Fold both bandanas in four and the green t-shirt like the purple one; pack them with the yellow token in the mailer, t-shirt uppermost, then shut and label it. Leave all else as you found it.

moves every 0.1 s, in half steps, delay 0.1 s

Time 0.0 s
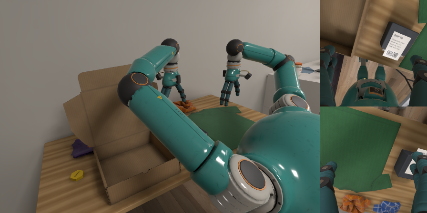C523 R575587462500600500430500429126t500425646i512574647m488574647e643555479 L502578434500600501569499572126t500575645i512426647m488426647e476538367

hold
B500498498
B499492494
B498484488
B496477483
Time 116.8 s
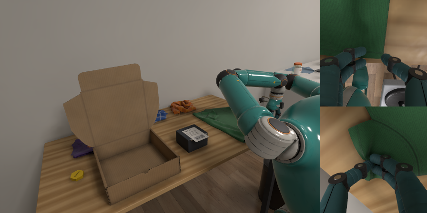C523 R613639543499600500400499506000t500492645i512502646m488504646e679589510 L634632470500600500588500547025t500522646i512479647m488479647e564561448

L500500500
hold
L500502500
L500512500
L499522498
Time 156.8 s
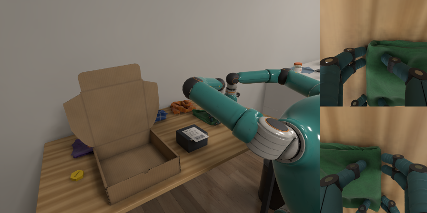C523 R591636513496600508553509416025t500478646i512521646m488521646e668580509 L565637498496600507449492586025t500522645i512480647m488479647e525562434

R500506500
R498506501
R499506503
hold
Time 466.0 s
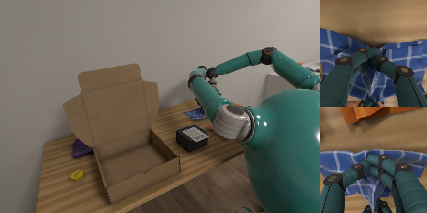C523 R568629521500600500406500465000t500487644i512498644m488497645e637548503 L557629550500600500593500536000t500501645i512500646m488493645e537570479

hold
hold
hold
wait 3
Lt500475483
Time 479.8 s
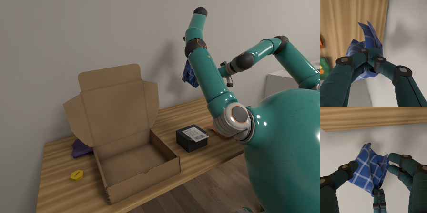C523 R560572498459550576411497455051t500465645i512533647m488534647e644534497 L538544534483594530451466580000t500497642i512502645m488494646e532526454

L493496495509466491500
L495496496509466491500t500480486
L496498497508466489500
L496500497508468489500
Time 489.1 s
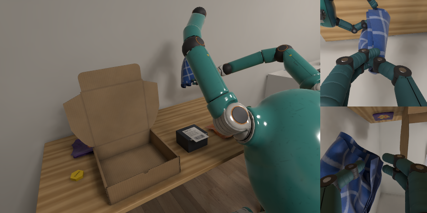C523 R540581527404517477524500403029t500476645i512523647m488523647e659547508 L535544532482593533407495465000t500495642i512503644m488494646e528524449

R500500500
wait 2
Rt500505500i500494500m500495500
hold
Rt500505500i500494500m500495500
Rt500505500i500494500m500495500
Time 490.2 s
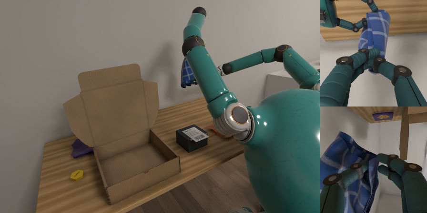C523 R540581527405518476524500403011t500485645i512512647m488514647e659547508 L535543532482593533407495465000t500495642i512503644m488494646e528524449

Rt500505500i500494500m500494500
Rt500505500i500494499m500494499
Rt500505500i500494499m500494499
Rt500505500i500494500m500494500
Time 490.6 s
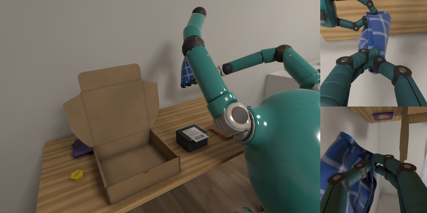C523 R540581527405518476524500403000t500491646i512506647m488508647e659547508 L535543532482593533407495465000t500495642i512503644m488494646e528524449

Rt500502499
Rt500501499m500493499
Rt500510496i500492496m500493497
Rt500521490i500485492m500486493
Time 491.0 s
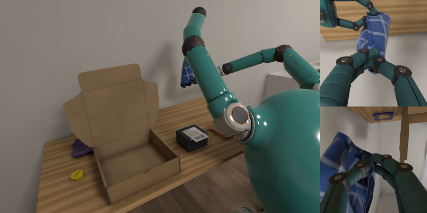C523 R540581527405518476524500403000t500489647i512504648m488505648e659547508 L535544532482593533407495465000t500495642i512503644m488494646e528524449

Rt500530483i500478487m500479488
Rt500531481i500477486m500476486
Rm500477487
hold
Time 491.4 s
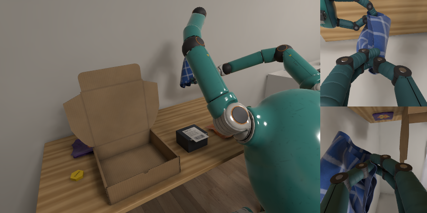C523 R540580527404518476524500403000t500493646i512502647m488505647e659547508 L535544532482593533407495465000t500495642i512503644m488494646e528524449

hold
hold
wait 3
R499502498498502501500
R497500495496504500500
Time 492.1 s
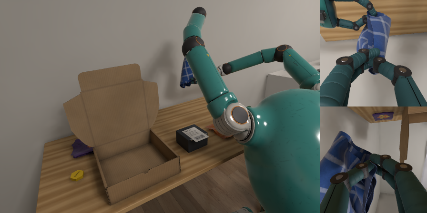C523 R540580527404518476524500403000t500494646i512501647m488505647e659547508 L535544532482593533407495465000t500495642i512503644m488494646e528524449

R494500490493508499500
R491498484490510499500
R491498480487512498500
R489496476485516497500
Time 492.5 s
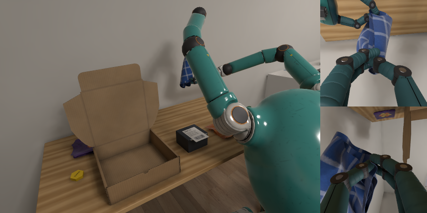C523 R539580525403517480519496402000t500494646i512501647m488505647e660547508 L535544532482593533407495465000t500495642i512503644m488494646e528524449

R488494475482516496500
R488494475480516497500
R486494476483518498500
R486494476483518498500
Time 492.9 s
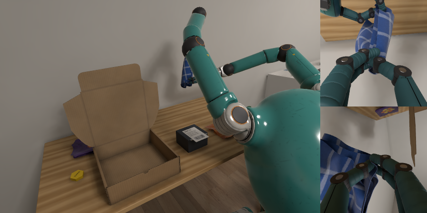C523 R536578521402516490508483402000t500494646i512501647m488505647e663548508 L535544532482593533407495465000t500495642i512503644m488494646e528524449

R488494475483516498500
R488494475483514498500m500478487
R488492475484514500500
R486490476482516501500
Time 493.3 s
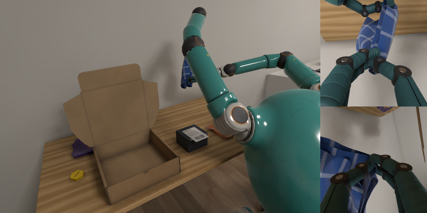C523 R533576516401517500495472404000t500494646i512501647m488505647e665560513 L535544532482593533407495465000t500495642i512503644m488494646e528524449

R487488477480516502500e477574515 Le501500497
R486486476481516504500
R486486476483516503500
R485484477482516501500
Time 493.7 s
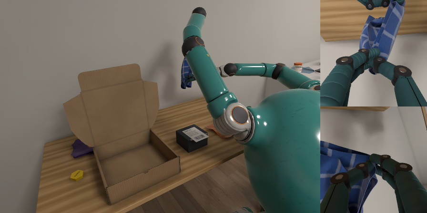C523 R531573512402516510485460409000t500494645i512501647m488505647e661575517 L535544532482593533407495465000t500495642i512503644m488494646e528524449

R485484477482514501500
R488486479485512502500
R491492484489510501500
R493496488494506501500
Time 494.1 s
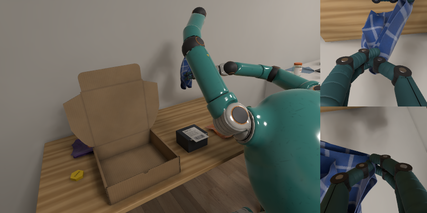C523 R529569509403517519475450417000t500494645i512501647m488504647e655577516 L535544532482593533407494465000t500495642i512503644m488494646e528524449

hold
hold
hold
hold
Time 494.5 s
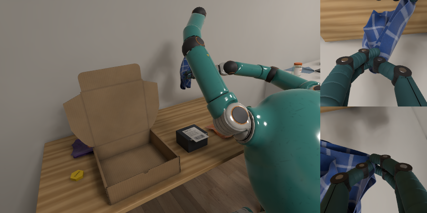C523 R528568508404516521473448419000t500494645i512501647m488504647e653578516 L535544532482593533407494465000t500495642i512503644m488494646e528524449

hold
hold
hold
hold
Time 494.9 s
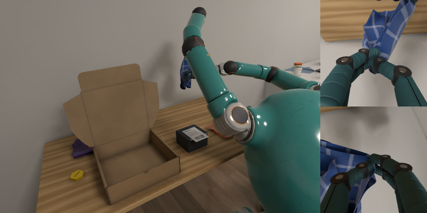C523 R528568508404516521473448419000t500494645i512501647m488504647e653578516 L535544532482593533407494465000t500495642i512503644m488494646e528524449

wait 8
R498500497
R499498498
R500498500
R501498502
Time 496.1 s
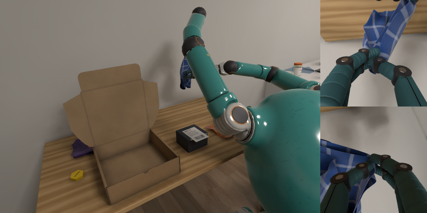C523 R528567508404516521473448419000t500494645i512501647m488504647e653577516 L535544532482593533407494465000t500495642i512503644m488494646e528524449

hold
hold
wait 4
R498500501
R499502503t500519488i500487491m500486491
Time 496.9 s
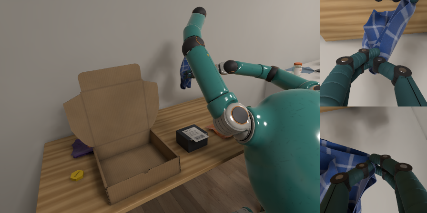C523 R528567508404517521473448419000t500494645i512501647m488504647e653577516 L535544532482593533407495465000t500495642i512503644m488494646e528524449

R502502503t500497497i500508498m500506498
Rt500478500i500525500m500521500
R501500502t500473502i500524501m500524501
Rt500477502i500523501m500521501
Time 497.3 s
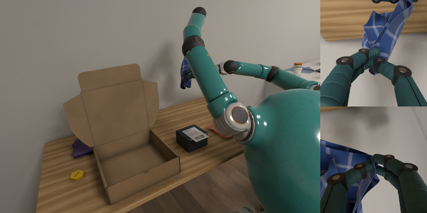C523 R529567509404517521474448419005t500488644i512510646m488511645e654577516 L535543532482593533407495465000t500495641i512503644m488494646e528524449

Rt500490500i500511500m500511500
Rt500498500
R506500499m500501500
R512498498
